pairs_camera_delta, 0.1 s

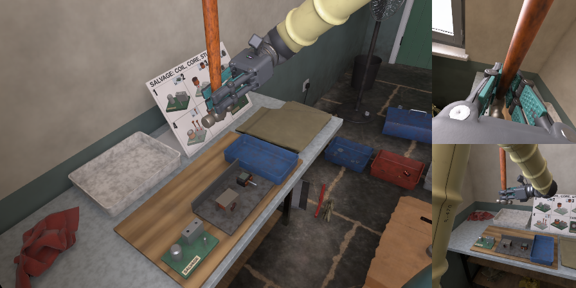R -1 -98 650, -70 63 -32, -66 -43 62, 17. Camera 718, -8 -78 -62

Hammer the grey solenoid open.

position x=+8 y=+75 z=+60 rotation rx=+0.0 ry=-0.4 rz=-0.3 grip=+11
